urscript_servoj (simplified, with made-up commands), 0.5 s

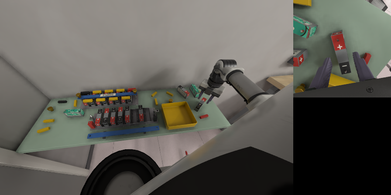R joints 114 102 -93 86 -78 89 43, 423 -539 78, -2 0 -100, -95 -31 2, 44. Torso joints 604. Base. Head -28 48. Camera 239 -37 543, 59 -31 -75, -47 -88 0
servoj([1.9911, 1.7845, -1.6293, 1.4981, -1.3579, 1.5467, 0.7527])
rq_move(154)
set_torso([0.604])
set_base([0.000, 0.000, 0.0000])
set_head([-0.4863, 0.8452])

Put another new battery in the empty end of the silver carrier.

servoj([1.9900, 1.7436, -1.6708, 1.5134, -1.3962, 1.4998, 0.7722])
set_base([0.000, 0.000, 0.0001])
